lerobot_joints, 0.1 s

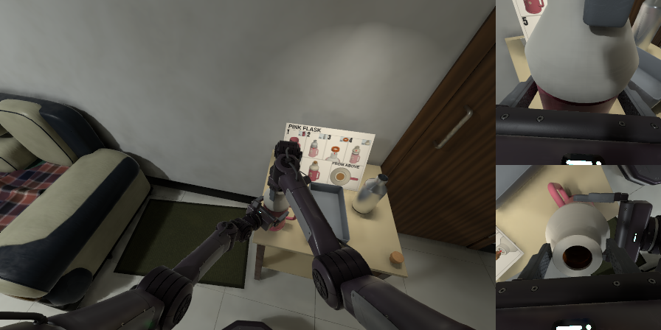R joints 33 -9 -15 58 24 -92 121, 601 -91 244, 0 0 -100, -79 61 0, 77. L joints 23 -9 -19 31 -21 15 -13, 599 -87 139, 70 -64 -31, -68 -73 0, 105. Torso joints 914. Base. Camera 137 4 903, 67 4 -75, 5 -100 0
{"right_j1.pos": 33.3, "right_j2.pos": -9.3, "right_j3.pos": -15.5, "right_j4.pos": 58.3, "right_j5.pos": 24.4, "right_j6.pos": -92.4, "right_j7.pos": 121.2, "right_grip.pos": 70, "left_j1.pos": 22.5, "left_j2.pos": -8.6, "left_j3.pos": -19.5, "left_j4.pos": 30.5, "left_j5.pos": -21.0, "left_j6.pos": 15.2, "left_j7.pos": -13.0, "left_grip.pos": 96, "t1.pos": 914.1, "forward.pos": 0.0, "left.pos": 0.0, "turn_left.pos": 0.0}

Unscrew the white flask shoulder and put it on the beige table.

{"right_j1.pos": 34.0, "right_j2.pos": -9.9, "right_j3.pos": -15.9, "right_j4.pos": 56.8, "right_j5.pos": 30.0, "right_j6.pos": -91.8, "right_j7.pos": 137.8, "right_grip.pos": 70, "left_j1.pos": 22.9, "left_j2.pos": -8.7, "left_j3.pos": -19.6, "left_j4.pos": 29.6, "left_j5.pos": -21.1, "left_j6.pos": 16.1, "left_j7.pos": -13.1, "left_grip.pos": 85, "t1.pos": 916.3, "forward.pos": 0.0, "left.pos": -0.1, "turn_left.pos": 0.0}
